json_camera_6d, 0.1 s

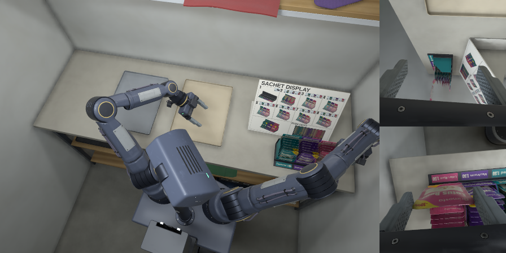R 651 143 1097, 2 58 81, -97 -18 15, 79. L 60 -53 1253, 70 51 50, 32 -85 41, 92. Base. Camera 1305, -5 -45 -89
{"right": {"position": [0.651, 0.143, 1.097], "rotation": [-0.229, 0.795, -0.561, -0.973, -0.178, 0.145], "gripper": 0.079}, "left": {"position": [0.060, -0.053, 1.253], "rotation": [-0.637, 0.126, 0.761, 0.324, -0.852, 0.412], "gripper": 0.092}, "base": [0.000, 0.000, 0.000]}

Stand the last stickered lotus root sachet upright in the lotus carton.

{"right": {"position": [0.650, 0.157, 1.107], "rotation": [-0.229, 0.765, -0.602, -0.973, -0.180, 0.141], "gripper": 0.073}, "left": {"position": [0.060, -0.053, 1.253], "rotation": [-0.637, 0.127, 0.761, 0.322, -0.853, 0.412], "gripper": 0.092}, "base": [0.000, 0.000, 0.000]}
